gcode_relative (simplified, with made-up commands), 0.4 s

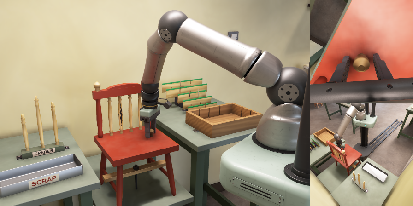R 608 -43 64, 0 0 -100, -30 95 0, 46. Base. Camera -215 820 585, 65 -70 -30, -74 -68 -1

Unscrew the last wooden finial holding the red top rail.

G91 G1 X0.0 Y0.0 Z6.0
